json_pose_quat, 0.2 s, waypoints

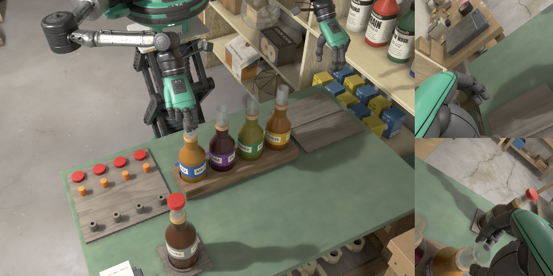R 586 -163 269, -3 2 -100, 99 -14 -3, 27, tips 15 25 124, 24 67 125, 6 66 125, -10 43 56, -22 42 51. L 521 342 257, 0 -1 -100, -100 -7 0, 53, tips 15 -13 124, 24 -80 126, 7 -81 125, -10 -40 66, -22 -40 59. Base. Camera 1367 -437 1043, -65 27 -71, 41 91 -3
{"right": {"position": [0.586, -0.163, 0.269], "rotation": [0.016, -0.754, -0.657, 0.006], "gripper": 0.027, "thumb": [0.015, 0.025, 0.124], "index": [0.024, 0.067, 0.125], "middle": [0.006, 0.066, 0.125], "ring": [-0.010, 0.043, 0.056], "little": [-0.022, 0.042, 0.051]}, "left": {"position": [0.521, 0.342, 0.257], "rotation": [0.003, 0.731, -0.683, 0.003], "gripper": 0.053, "thumb": [0.015, -0.013, 0.124], "index": [0.024, -0.080, 0.126], "middle": [0.007, -0.081, 0.125], "ring": [-0.010, -0.040, 0.066], "little": [-0.022, -0.040, 0.059]}, "base": [0.000, 0.000, 0.000]}

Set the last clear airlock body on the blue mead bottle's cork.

{"right": {"position": [0.586, -0.163, 0.267], "gripper": 0.012, "thumb": [0.015, 0.024, 0.124], "middle": [0.007, 0.065, 0.125], "little": [-0.021, 0.041, 0.051]}, "left": {"index": [0.024, -0.081, 0.126]}}
